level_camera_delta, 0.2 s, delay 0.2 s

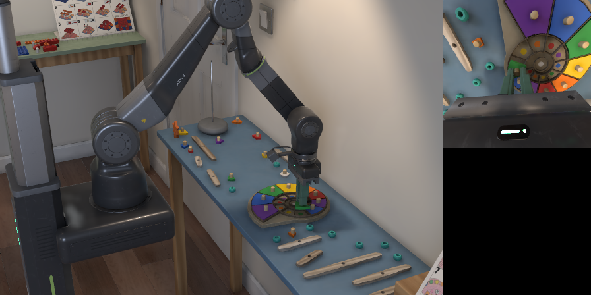R 206 922 1567, 0 100 0, -27 0 96, 11. Base. Camera 981, -1 44 90, 100 2 0

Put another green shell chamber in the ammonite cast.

R500506500500500500489 B500500500
